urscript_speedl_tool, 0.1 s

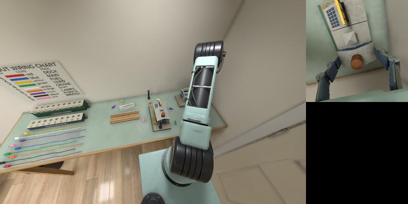R 381 629 629, 0 100 -1, -18 1 98, 96. Base. Head -11 52. Camera 741, 0 79 62, 100 0 0

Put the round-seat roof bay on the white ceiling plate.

speedl(in_tool([0.000, -0.001, 0.022, 0.00, 0.00, 0.00]), a=5)
rq_move(97)
set_base([0.000, 0.000, 0.00])
set_head([0.00, 0.00])
